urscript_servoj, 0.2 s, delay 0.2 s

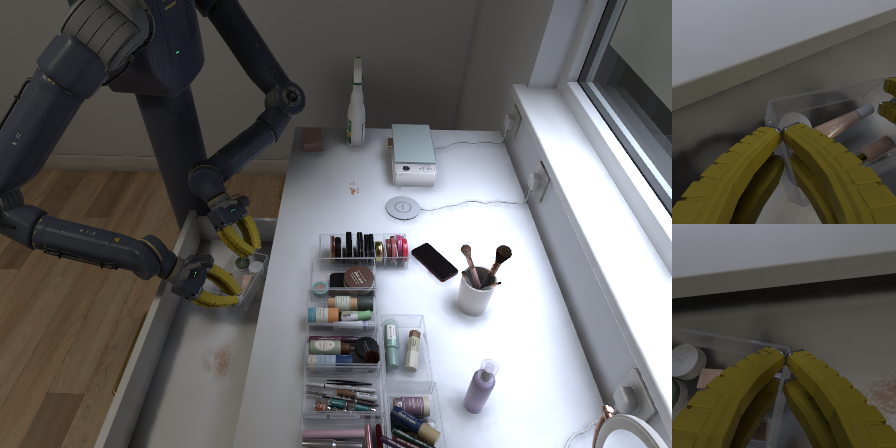R joints -45 31 11 116 -148 28 -4, 293 -434 80, 74 12 -66, -1 -98 -19, 0. L joints 42 -12 -120 93 23 -96 -37, 293 -280 81, 58 -44 -69, -38 -89 25, 1. Camera 650 -1109 1031, -11 71 -69, 99 15 0
servoj([-0.7829, 0.5342, 0.1943, 2.0210, -2.5783, 0.4920, -0.0622]) # right
rq_move(255) # right
servoj([0.7332, -0.2094, -2.0967, 1.6156, 0.4061, -1.6685, -0.6527]) # left
rq_move(254) # left

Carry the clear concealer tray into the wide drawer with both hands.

servoj([-0.7296, 0.4566, 0.2020, 1.9431, -2.6208, 0.4849, -0.0590]) # right
servoj([0.7303, -0.1967, -2.0933, 1.5170, 0.3036, -1.4442, -0.7947]) # left
rq_move(255) # left
